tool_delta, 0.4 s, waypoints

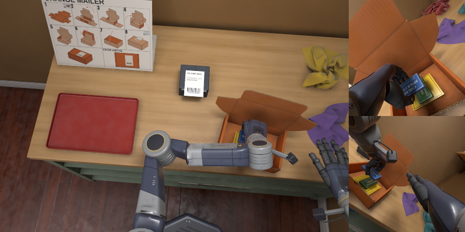R 454 874 133, 1 97 26, 4 -26 96, 28, tips 55 104 75, 27 143 97, 5 150 106, -18 144 97, -40 123 85. L 288 968 271, -1 100 0, -29 0 -96, 40, tips 15 -19 124, 20 -73 125, 3 -73 125, -13 -73 121, -28 -69 109. Base. Camera 1941, 0 94 35, 100 -1 0

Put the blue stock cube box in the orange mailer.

R500500500500500500499t499500500i500500500m500503496r500500500l500500499 L513499546500501500485t501478495i500513497m500507498r501502500l500500500 B500500500
